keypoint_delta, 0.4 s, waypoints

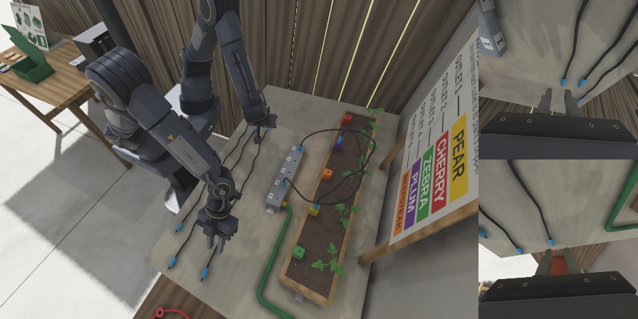R -141 671 159, -19 84 -51, 88 -9 -47, 25. L 48 688 658, 22 84 50, -95 7 31, 25. Base. Camera 769, -8 81 57, 99 10 0

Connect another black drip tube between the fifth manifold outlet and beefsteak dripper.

R478555501481466461485474470 L482537488513465541511471534 B500500500
